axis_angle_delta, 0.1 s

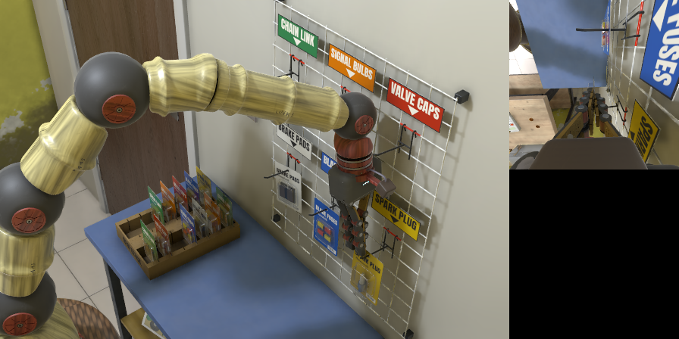R 660 -90 319, 5 -16 -99, 97 26 0, 0. Base. Camera 133 -851 1249, 29 71 -64, 92 -39 -1

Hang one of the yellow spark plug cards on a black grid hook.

position: 0.6 0.1 -0.2; rotation: 0.18 -0.98 0.00 1.7; gripper: 0.0
base: 0.0 0.0 0.0
